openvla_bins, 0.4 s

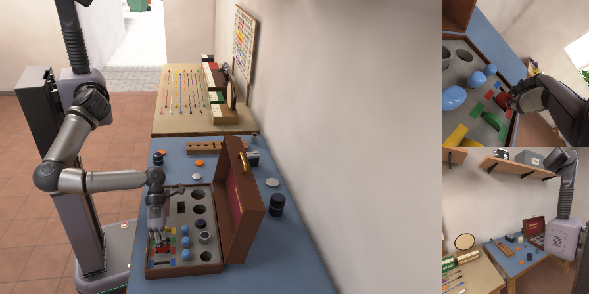R -182 294 860, 2 93 36, 13 35 -93, 3, tips 13 32 105, 20 48 105, 5 48 105, -8 36 46. Base. Camera 803, 4 -83 -56

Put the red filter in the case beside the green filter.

129 136 131 152 127 131 0 128 128 128 128 128 128 128 128 128 128 128 128 128 128 128
